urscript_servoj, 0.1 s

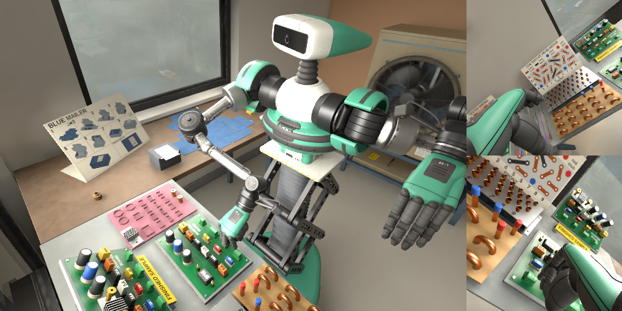R joints 73 16 -101 106 28 -84 99, 403 66 53, 0 1 -100, 100 1 0, 0, tips 21 44 80, 17 48 125, 6 44 74, -10 40 66, -22 39 60. L joints 112 116 -69 130 99 -88 16, 297 421 394, 0 -1 -100, -100 0 0, 96, tips 15 12 123, 21 -106 124, 4 -106 125, -13 -107 122, -28 -104 102. Torso joints 308. Base. Camera 775 449 783, -56 -60 -57, -73 69 0
servoj([1.2714, 0.2804, -1.7633, 1.8581, 0.4961, -1.4707, 1.7278]) # right
rq_move(255) # right
set_thumb([0.021, 0.044, 0.080]) # right
set_index([0.017, 0.048, 0.125]) # right
set_middle([0.006, 0.044, 0.074]) # right
set_ring([-0.010, 0.040, 0.066]) # right
set_little([-0.022, 0.039, 0.060]) # right
servoj([1.9535, 2.0166, -1.2059, 2.2675, 1.7251, -1.5338, 0.2788]) # left
rq_move(0) # left
set_thumb([0.015, 0.012, 0.123]) # left
set_index([0.021, -0.106, 0.124]) # left
set_middle([0.004, -0.106, 0.125]) # left
set_ring([-0.013, -0.107, 0.122]) # left
set_little([-0.028, -0.104, 0.102]) # left
set_torso([0.308])
set_base([0.000, 0.000, 0.0000])

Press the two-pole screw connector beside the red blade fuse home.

servoj([1.2724, 0.4044, -1.7711, 1.9474, 0.4756, -1.4438, 1.7115]) # right
set_thumb([0.021, 0.044, 0.081]) # right
set_little([-0.022, 0.038, 0.060]) # right
servoj([1.9529, 2.0160, -1.2069, 2.2686, 1.7240, -1.5326, 0.2802]) # left
set_base([0.000, 0.000, 0.0003])
